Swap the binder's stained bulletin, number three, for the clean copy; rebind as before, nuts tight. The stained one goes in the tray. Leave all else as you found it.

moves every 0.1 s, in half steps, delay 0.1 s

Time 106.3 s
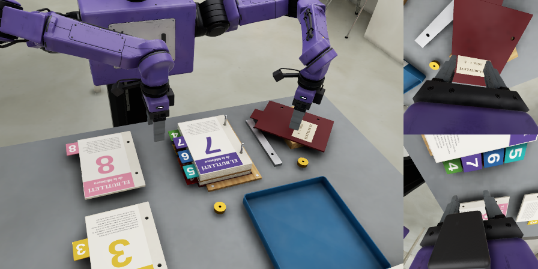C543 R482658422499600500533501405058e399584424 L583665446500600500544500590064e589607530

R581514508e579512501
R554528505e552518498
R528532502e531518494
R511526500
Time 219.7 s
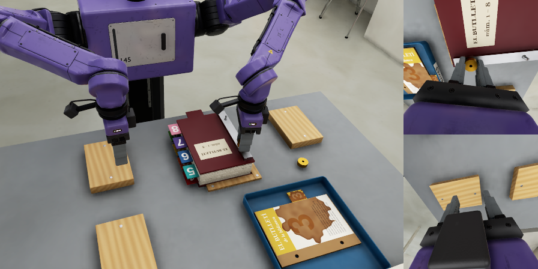C543 R460657399500600500532500405058e382584426 L539662415500600500505500600027e568583490

L499506501500652500500e534554499
L499506501500656500500
L499506501501656501500e528554497
L499506501501658501500
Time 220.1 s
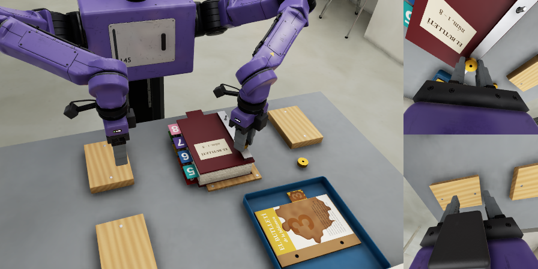C543 R460657399500600500532500405058e382585426 L539662415500600499575500566027e573591490

L499506501501656501500e523550497
L500506503500658500500
L500506503501656501500e518548498
L500506503501658501500
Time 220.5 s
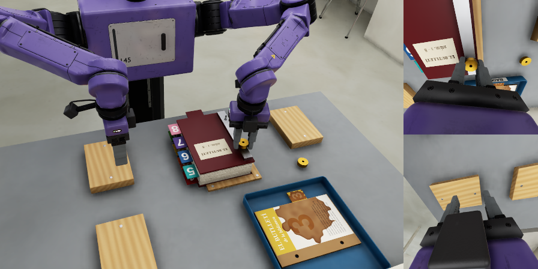C543 R459657399500600500532500405058e382585426 L539662414500600499599500490027e577598489

L501506501501658501500e516546498
L501506501500658500500
L501506501500656500500e511548494
L501506501500656500500
